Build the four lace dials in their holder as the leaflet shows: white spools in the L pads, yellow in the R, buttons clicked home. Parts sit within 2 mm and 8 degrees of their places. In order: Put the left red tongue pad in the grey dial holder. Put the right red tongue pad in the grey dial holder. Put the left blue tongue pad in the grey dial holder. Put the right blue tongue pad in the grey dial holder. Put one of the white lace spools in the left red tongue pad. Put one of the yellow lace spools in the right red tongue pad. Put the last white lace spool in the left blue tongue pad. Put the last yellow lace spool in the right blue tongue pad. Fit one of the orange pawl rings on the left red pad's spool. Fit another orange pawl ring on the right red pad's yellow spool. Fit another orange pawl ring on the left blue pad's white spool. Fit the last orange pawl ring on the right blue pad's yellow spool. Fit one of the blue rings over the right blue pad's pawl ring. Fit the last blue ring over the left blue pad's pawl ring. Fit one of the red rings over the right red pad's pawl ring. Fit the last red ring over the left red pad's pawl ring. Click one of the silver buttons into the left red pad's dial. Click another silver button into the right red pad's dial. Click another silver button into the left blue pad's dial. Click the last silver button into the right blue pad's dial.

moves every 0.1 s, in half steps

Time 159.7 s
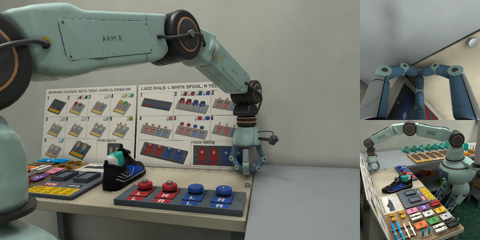C506 R550566464500600500403500478010t500487632i512506632m488506632e496473403

R482470481m506498497
R469464467i494497496m506497496
R451466449t500505497i493496495m507496495
R438474433
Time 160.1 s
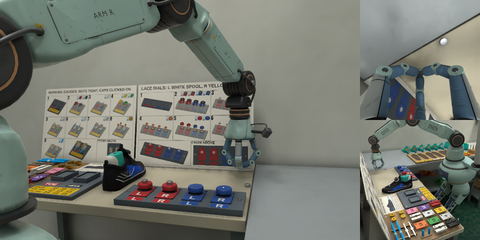C506 R541559455500600501402500478010t500487632i512507632m488506632e492455399

R432480426t500506496i491495494m508495494
R432484424
R432486424i490495493m509495493
R430488426
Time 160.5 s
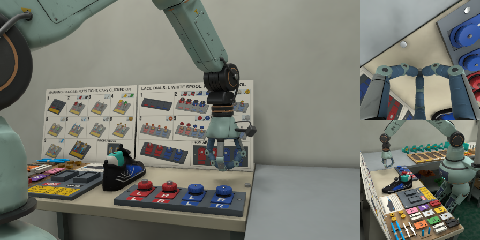C506 R526556439501600501402501478010t500487632i512507632m488506632e484435392

R430490426
R432492426
R438494433
R446496442
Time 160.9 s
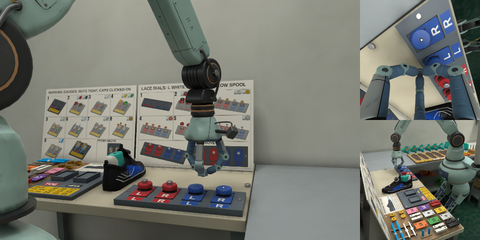C506 R512554423501600501402501478010t500487632i512507632m488506632e476423384

R458500455
R472506471
R487514488
R498514498
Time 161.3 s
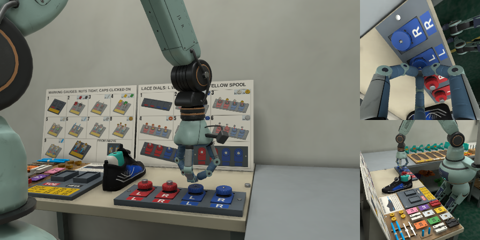C506 R507556418500600500402500478010t500487632i512507632m488506632e474420382

R502508500
hold
hold
hold
R500504502
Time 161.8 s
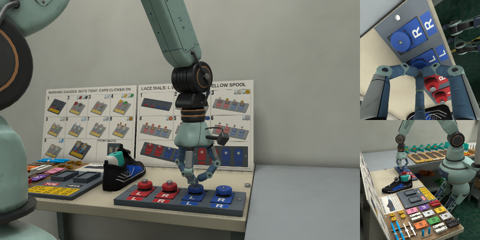C506 R507556418500600500402500478010t500487632i512507632m488506632e474421382

R500506502
R500508500
R500510500
R500510500
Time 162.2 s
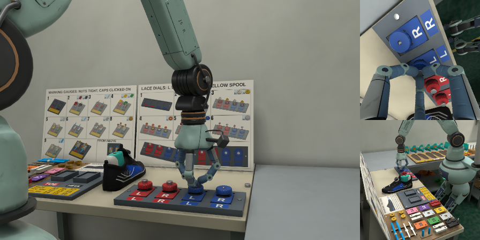C506 R507558418500600500402500478010t500487632i512507632m488506632e475422383

R500510500
R500514500
R500510500
R500504500
R500500500
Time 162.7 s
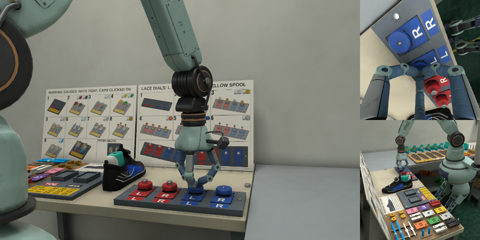C506 R507559418500600500403500478010t500487632i512507632m488506631e475422384

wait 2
Rt500504498i494496496m506497497
Rt500501499i498499499m502499499
Rt500498500i501501500m499501500
Rt500497500i503502500m497502500
Rt500497500
Rm498501500
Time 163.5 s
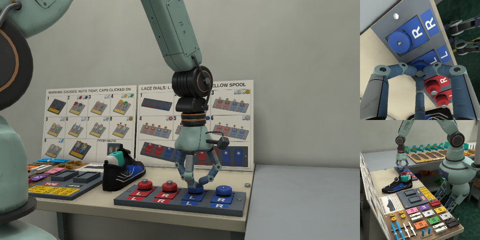C506 R507559418500600500402500478016t500484632i514508632m486508632e475422383

R500496502t500499500
R505488503t500499501m500500501
R516484509500502500500
R536490519500514500500m500501501
